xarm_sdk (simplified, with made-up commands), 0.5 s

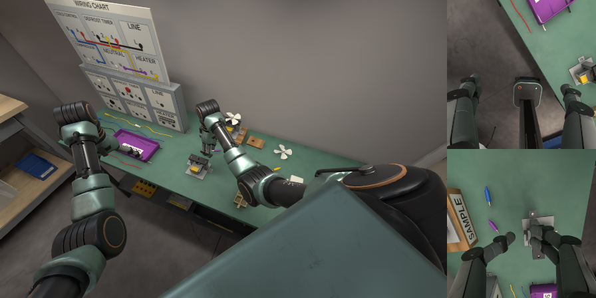R 575 -240 977, -1 1 -100, -55 84 1, 22, tips 0 -19 144, 12 21 146, -12 20 146. L 619 118 1078, 0 0 -100, 0 -100 0, 126, tips 0 75 145, 12 -74 147, -12 -74 147. Base. Camera 120 -38 1621, 53 -31 -79, -51 -86 0
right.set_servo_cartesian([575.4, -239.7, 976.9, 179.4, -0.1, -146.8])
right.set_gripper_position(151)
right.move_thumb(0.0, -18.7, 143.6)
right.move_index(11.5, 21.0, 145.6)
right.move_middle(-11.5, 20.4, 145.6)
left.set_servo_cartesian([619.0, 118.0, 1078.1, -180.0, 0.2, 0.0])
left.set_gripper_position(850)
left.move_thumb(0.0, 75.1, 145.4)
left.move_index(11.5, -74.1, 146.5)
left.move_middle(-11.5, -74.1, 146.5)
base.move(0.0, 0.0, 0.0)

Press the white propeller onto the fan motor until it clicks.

right.set_servo_cartesian([533.6, -367.4, 965.7, 179.4, -0.2, -153.7])
right.set_gripper_position(202)
right.move_thumb(0.0, -24.2, 145.4)
right.move_index(11.5, 23.3, 146.3)
right.move_middle(-11.5, 22.3, 145.8)
left.set_servo_cartesian([618.8, 116.9, 1078.4, -179.9, 0.1, 0.0])
